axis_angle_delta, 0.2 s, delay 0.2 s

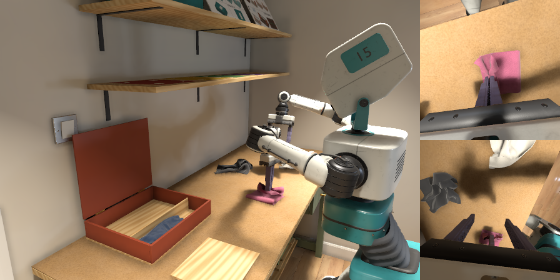R 515 -305 171, -4 24 -97, -99 -16 0, 89. L 444 -91 32, 0 7 -100, -3 100 7, 3. Base. Camera -179 1092 596, 62 -75 -25, -77 -63 -1

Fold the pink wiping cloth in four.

right position: 0.0 0.0 0.0
left position: 0.0 0.0 0.0; rotation: 0.00 0.00 -1.00 0.5; gripper: 1.5
base: 0.0 0.0 0.0
